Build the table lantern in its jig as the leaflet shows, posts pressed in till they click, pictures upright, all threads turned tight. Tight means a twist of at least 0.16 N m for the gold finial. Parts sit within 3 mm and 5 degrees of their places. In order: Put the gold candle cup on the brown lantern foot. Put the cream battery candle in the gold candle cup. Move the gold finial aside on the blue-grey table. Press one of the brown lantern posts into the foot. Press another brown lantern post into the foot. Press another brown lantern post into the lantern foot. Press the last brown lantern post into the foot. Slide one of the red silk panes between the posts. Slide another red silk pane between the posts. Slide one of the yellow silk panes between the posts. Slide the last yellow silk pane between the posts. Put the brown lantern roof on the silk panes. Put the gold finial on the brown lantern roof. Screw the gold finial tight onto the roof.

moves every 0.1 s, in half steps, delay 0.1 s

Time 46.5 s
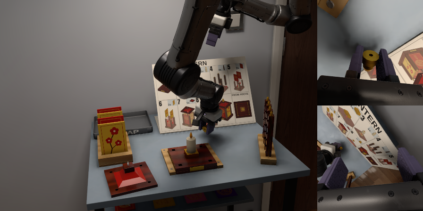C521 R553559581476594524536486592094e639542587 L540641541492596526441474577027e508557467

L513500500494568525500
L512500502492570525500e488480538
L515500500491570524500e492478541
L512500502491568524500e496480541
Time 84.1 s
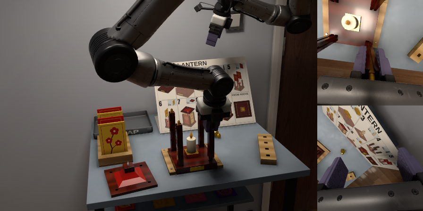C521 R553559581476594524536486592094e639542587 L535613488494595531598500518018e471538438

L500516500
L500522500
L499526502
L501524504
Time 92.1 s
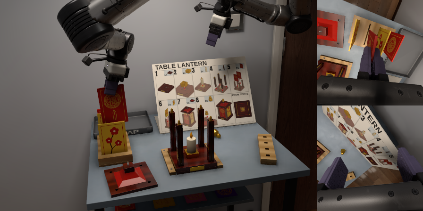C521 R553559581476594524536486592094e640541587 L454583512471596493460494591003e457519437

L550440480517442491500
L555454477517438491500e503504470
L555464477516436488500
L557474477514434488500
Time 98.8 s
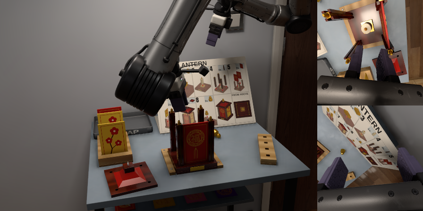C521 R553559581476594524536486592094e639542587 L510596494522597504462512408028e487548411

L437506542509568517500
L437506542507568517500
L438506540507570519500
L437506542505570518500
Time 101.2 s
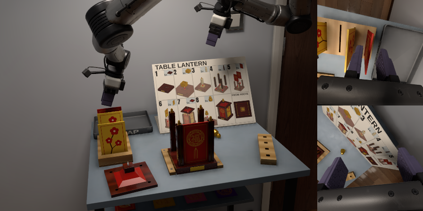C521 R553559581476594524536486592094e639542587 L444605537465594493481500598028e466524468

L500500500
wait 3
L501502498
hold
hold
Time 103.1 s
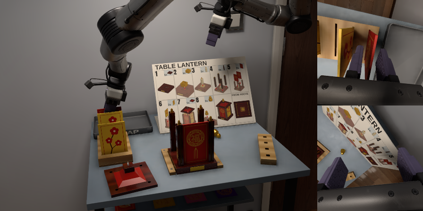C521 R553559581476594524536486592094e639542587 L444616537466594492481501598022e472529473

hold
hold
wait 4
L499498502
hold
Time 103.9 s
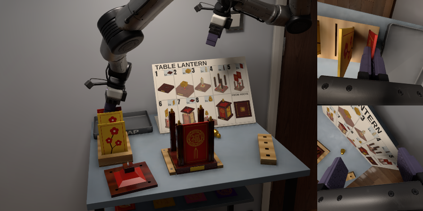C521 R553559581476594524536486592094e639542587 L444616537466594492481502598003e472529473

hold
L499500502
hold
L499496502
L499472502e481482492
L499444502e466468481
L499422502
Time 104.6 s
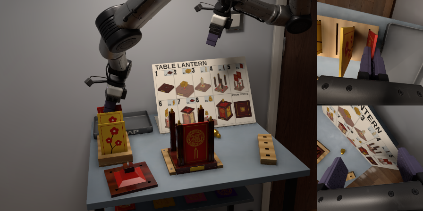C521 R553559581476594524536486592094e640541587 L444611537466594492481502598003e469526471

L502412499
L508406494
L515406492
L526408489
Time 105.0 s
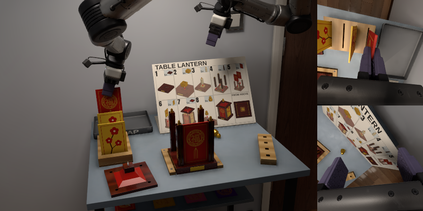C521 R553559581476594524536486592094e640542587 L445594537465594493481501598003e462520466

L536412484
L551418478
L564428475e480470477
L578444469
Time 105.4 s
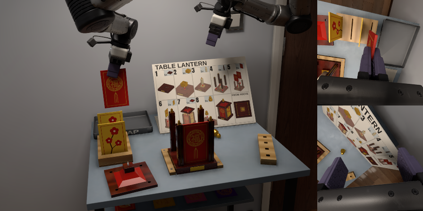C521 R553559581476594524536486592094e639542587 L456574533465594493481500598003e456511459

L588458464
L598474460
L602488460
L606500459
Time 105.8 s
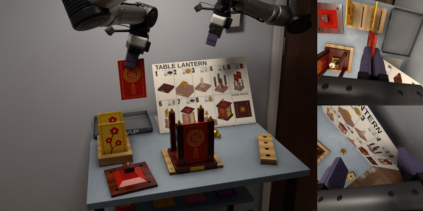C521 R553559581476594524536486592094e639542587 L475568525465594493481501598003e455512456

L609508458500502500500
L609510458e519530514
L607510457e514510531
L604508460e510490551
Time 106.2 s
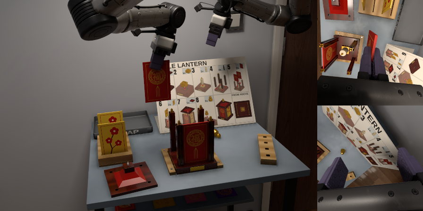C521 R553559581476594524536486592094e639541587 L498569516465594494482500598003e459517460

L599508463e511482566
L583506467e514484563
L562506475e514488550
L534502485e508492530
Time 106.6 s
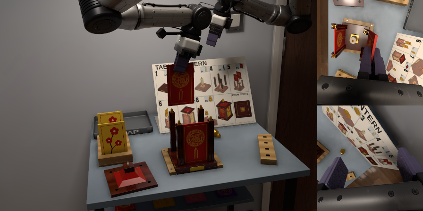C521 R553559581476594524536486592094e639542587 L514570510465593494482500598003e461514469

hold
hold
hold
L498506501
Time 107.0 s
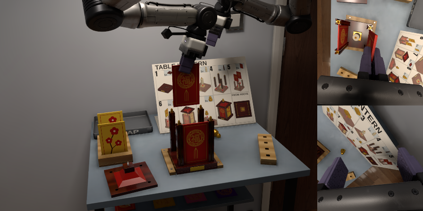C521 R553559581476594524536486592094e639542587 L517570509465594493482500598003e462513473

L496514501
L498518499
L500518500
L502518501
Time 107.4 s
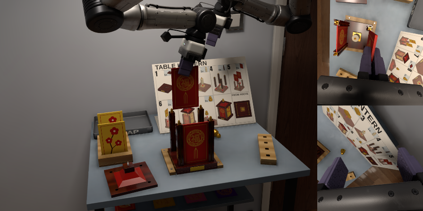C521 R553559581476594524536486592094e639542587 L516574509465594493482500598003e462515472

L500520500
L500532500
L500548500
L500566500
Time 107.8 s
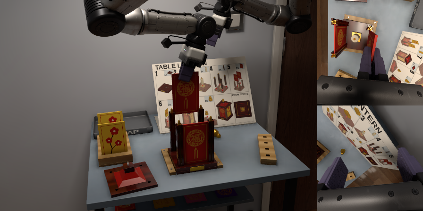C521 R553559581476594524536486592094e639542587 L516579509465594493482501598003e463516472

L501580498
L500586500
L500586500
L500578500
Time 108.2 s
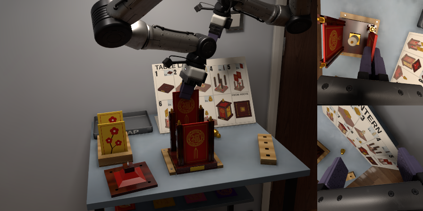C521 R553559581476594524536486592094e639542587 L516598509465594493482501598003e468526470

L500568500
L500550500
L500536500
L498528499
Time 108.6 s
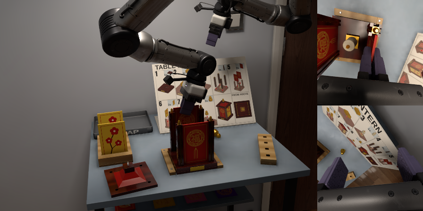C521 R553559581476594524536486592094e639542587 L516609509465594493482501598003e472531470

L500522500e507504504
L500512500
hold
hold
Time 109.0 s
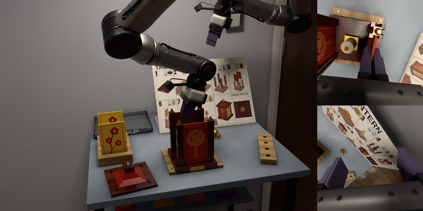C521 R553559581476594524536486592094e639541587 L516612509465594493482501598003e473531470

L500502500500500500525
hold
hold
hold
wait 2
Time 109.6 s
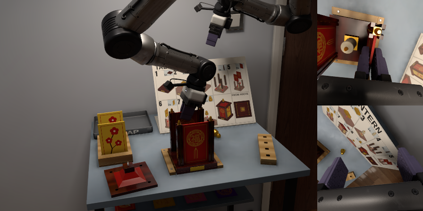C521 R553559581476594524536486592094e640541587 L516613509466594493482501598018e473531470

hold
hold
hold
hold
L500482500
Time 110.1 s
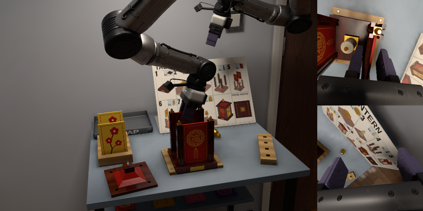C521 R553559581476594524536486592094e640541587 L516613509465594493482501598028e473531470

L500464500
L498446501
L498442499
L500448500
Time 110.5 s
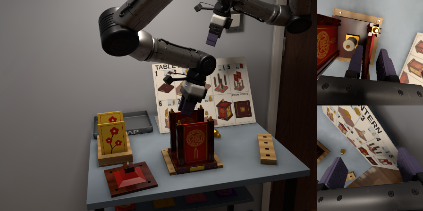C521 R553559581476594524536486592094e640541587 L516604509466594493482500598028e469527470

L500462500
L500478500
hold
hold
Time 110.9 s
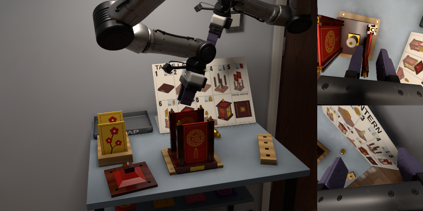C521 R553559581476594524536486592094e640541587 L516597509466594493482500598028e468525470

L500500500
B500500501
B500500511
B500500528
B500500546
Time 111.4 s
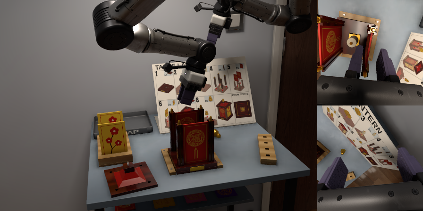C521 R551559580475594524534486593094e636541589 L516597508466594493480501598028e468525466

B500501557
B500501560
B500500553
B500500539
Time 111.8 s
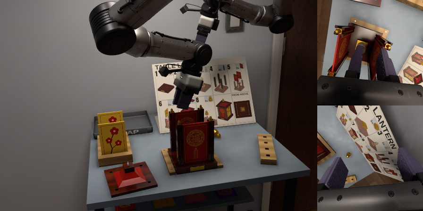C521 R536559574472594520521486597094e621541594 L511597497467594488467501594028e470525451

B500500519
hold
hold
hold
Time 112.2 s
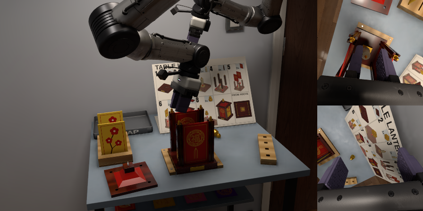C521 R529559571471594518514486598094e612541596 L510597492468594486460500592028e472525443

hold
hold
hold
L474504505500502500500
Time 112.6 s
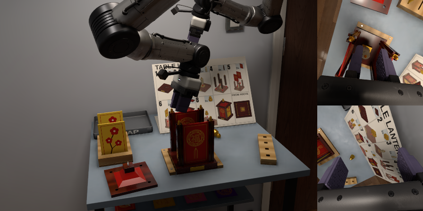C521 R529559571471594518514486598094e612541596 L510597492468594486460501592028e472525443

L443508510500506500500
L412510515500510500500
L396512519500512500500
L390514519500512500500
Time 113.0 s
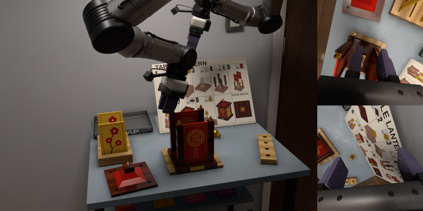C521 R529559571471594518514486598094e612541596 L494600495467594487466501594028e468520440

L387514520502512501500
L389514521502512501500
L390514519502512501500e487474500
L392512520502512501500
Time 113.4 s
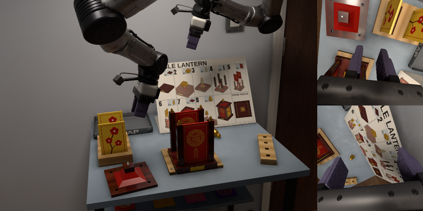C521 R529559571471594518514486598094e612541596 L471603499466594491474500597028e465514439

L396512519500510500500
L412510515500508500500
L436508512502508501500
L465504506
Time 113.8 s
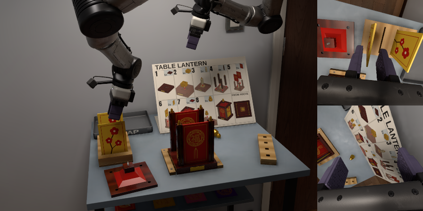C521 R529559571471594518514486598094e612541596 L452605503466594493481500598028e465512441

hold
L499500502
hold
L500504500
L502524494502498501500
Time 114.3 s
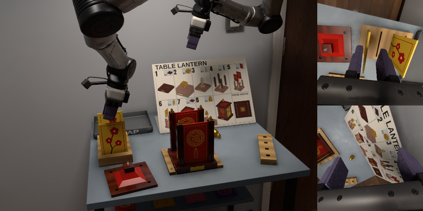C521 R529559571471594518514486598094e612541596 L451605503465594494481500598028e465512441

L504544493504498501500
L504554493
L502550499502500501500
L500532500
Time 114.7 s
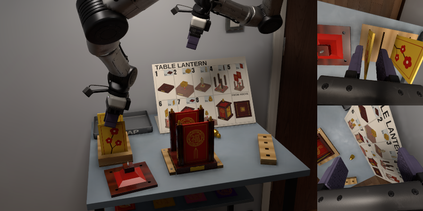C521 R529559571471594518514486598094e612541596 L451614502465594495480498598028e468519442

hold
hold
L500500500500500500472
L500500500
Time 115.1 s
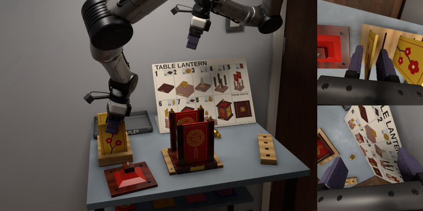C521 R529559571471594518514486598094e612541596 L451617502465594495480497598028e469520442

hold
hold
hold
hold
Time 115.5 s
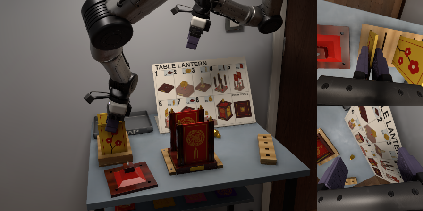C521 R529559571471594518514486598094e612541596 L451617502465594495480498598003e469520442

hold
hold
L500472500e487478494
L500442500e476458484
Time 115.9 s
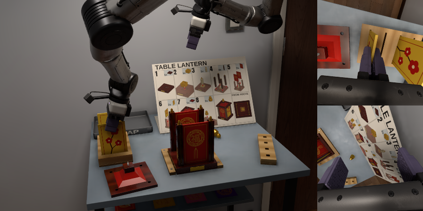C521 R530559571471594518514486598094e612541596 L451615502465594495480497598003e468518442

L500418500500502500500e470446476
L506410500500504500500e471442472
L517406499500508500500e473440473
L527406500500516500500
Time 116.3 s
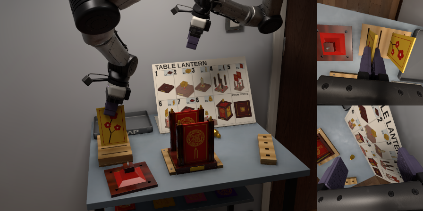C521 R529559571471594518514486598094e613541596 L453597502464593497484497599003e462507437

L542412500498524499500
L557418498498532499500
L573426499498540499500
L584436498498548499500
